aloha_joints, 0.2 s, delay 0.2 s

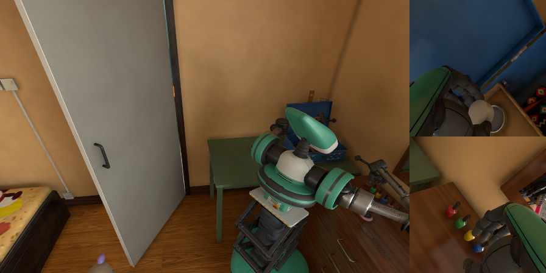R joints 111 82 -92 134 58 -73 64, 489 -267 165, 6 -1 -100, 99 -13 6, 35, tips 15 21 124, 21 71 125, 4 72 125, -13 72 121, -28 74 110. L joints 106 21 -91 48 53 -83 78, 749 253 155, 2 3 -100, -65 -76 -4, 31, tips 15 -23 124, 21 -68 125, 4 -70 125, -12 -64 122, -27 -66 109. Torso joints 158. Base. Camera -808 -403 1080, 49 68 -54, 80 -60 -3
[1.849, 0.372, -1.580, 0.843, 0.928, -1.451, 1.360, 0.32, 0.015, -0.023, 0.124, 0.021, -0.068, 0.125, 0.004, -0.070, 0.125, -0.012, -0.064, 0.122, -0.027, -0.066, 0.109, 1.932, 1.435, -1.603, 2.341, 1.017, -1.275, 1.115, 0.37, 0.015, 0.021, 0.124, 0.021, 0.071, 0.125, 0.004, 0.072, 0.125, -0.013, 0.072, 0.121, -0.028, 0.074, 0.110, 0.158, 0.000, 0.000, 0.000]

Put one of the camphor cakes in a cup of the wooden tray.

[1.829, 0.387, -1.625, 0.862, 0.942, -1.411, 1.395, 0.16, 0.016, -0.032, 0.122, 0.020, -0.063, 0.124, 0.004, -0.066, 0.124, -0.012, -0.064, 0.122, -0.027, -0.066, 0.109, 1.934, 1.436, -1.601, 2.341, 1.019, -1.276, 1.114, 0.37, 0.015, 0.021, 0.124, 0.021, 0.071, 0.125, 0.004, 0.071, 0.125, -0.013, 0.072, 0.121, -0.028, 0.074, 0.109, 0.158, 0.000, 0.000, 0.000]
